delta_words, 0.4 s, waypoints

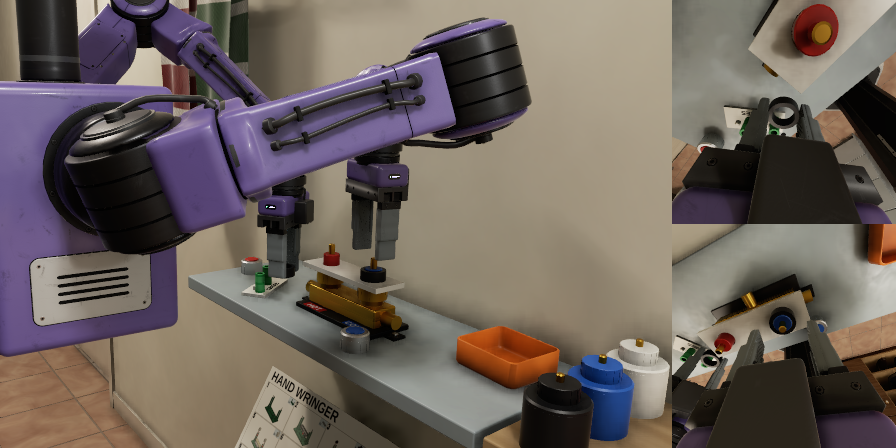R 60 222 904, 0 100 0, 45 0 -89, 56. L -78 290 1021, 0 100 0, -37 0 -93, 37. Base. Camera 347, 1 21 98, 100 -3 0

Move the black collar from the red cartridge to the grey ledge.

R right 2 up 1 away 3 cw 3 L down 43 tipaway 0 close 10 B500500500
